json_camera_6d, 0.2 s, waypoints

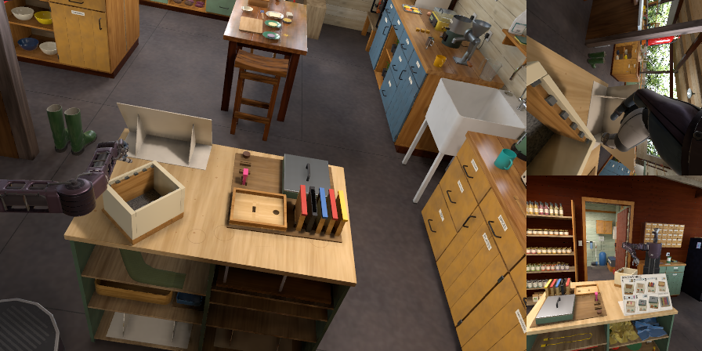R -516 -67 1577, 38 35 86, -62 -59 52, 14, tips 12 21 104, 13 59 105, 5 36 62, -8 34 55, -18 32 50. Base. Camera 1327, 17 -74 -65
{"arm": {"position": [-0.516, -0.067, 1.577], "rotation": [-0.688, 0.726, 0.007, -0.620, -0.592, 0.515], "gripper": 0.014, "thumb": [0.012, 0.021, 0.104], "index": [0.013, 0.059, 0.105], "middle": [0.005, 0.036, 0.062], "ring": [-0.008, 0.034, 0.055], "little": [-0.018, 0.032, 0.050]}, "base": [0.000, 0.000, 0.000]}

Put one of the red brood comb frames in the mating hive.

{"arm": {"position": [-0.515, -0.067, 1.577], "rotation": [-0.688, 0.726, 0.004, -0.621, -0.591, 0.515], "gripper": 0.014, "thumb": [0.012, 0.021, 0.104], "index": [0.013, 0.059, 0.105], "middle": [0.005, 0.036, 0.063], "ring": [-0.008, 0.034, 0.056], "little": [-0.017, 0.032, 0.049]}, "base": [-0.026, -0.143, 0.223]}
